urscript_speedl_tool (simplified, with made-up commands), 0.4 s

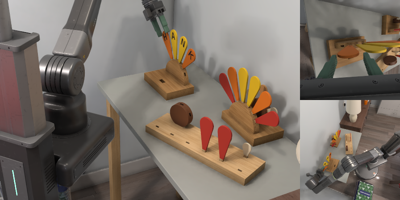R 66 732 1817, 41 81 -42, 39 -57 -73, 58. Base. Camera 934, 1 51 86, 100 -1 0

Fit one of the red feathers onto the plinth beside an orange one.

speedl(in_tool([-0.084, 0.114, 0.003, -0.01, -0.20, 0.45]), a=5)
rq_move(120)
set_base([0.000, 0.000, 0.000])
